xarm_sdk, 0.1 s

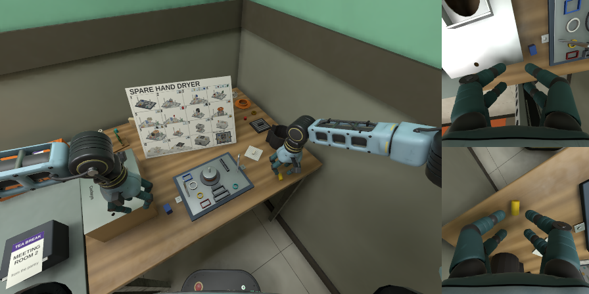R 508 -241 866, 0 0 -100, -2 100 0, 31, tips 19 -23 131, 19 23 131, -19 23 131, -19 -23 131. L 321 240 982, 0 0 -100, 27 -96 0, 29, tips 19 23 131, 19 -22 131, -19 -23 131, -19 23 131. Base. Camera 130 1 1462, 63 0 -77, 1 -100 0
right.set_servo_cartesian([507.6, -241.4, 866.1, 180.0, 0.0, -178.8])
right.set_gripper_position(232)
right.move_thumb(18.7, -23.4, 130.9)
right.move_index(18.6, 23.3, 131.2)
right.move_middle(-18.6, 22.8, 130.9)
right.move_ring(-18.6, -23.0, 130.9)
left.set_servo_cartesian([320.6, 240.2, 981.7, -179.9, 0.3, 15.4])
left.set_gripper_position(219)
left.move_thumb(18.6, 22.5, 131.1)
left.move_index(18.6, -22.5, 130.8)
left.move_middle(-18.6, -23.0, 130.9)
left.move_ring(-18.6, 23.1, 131.0)
base.move(0.0, 0.0, 0.0)

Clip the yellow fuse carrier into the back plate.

right.set_servo_cartesian([506.1, -242.2, 840.5, 180.3, 0.0, -180.3])
right.move_thumb(18.6, -24.2, 130.9)
right.move_index(18.6, 23.2, 131.1)
right.move_middle(-18.6, 23.2, 131.0)
right.move_ring(-18.6, -23.1, 131.1)
left.set_servo_cartesian([320.7, 240.3, 981.6, -180.0, 0.3, 15.4])
left.set_gripper_position(218)
left.move_index(18.6, -22.4, 130.8)
left.move_middle(-18.6, -23.2, 130.5)
left.move_ring(-18.6, 23.1, 130.5)
base.move(-0.1, 0.1, 0.0)
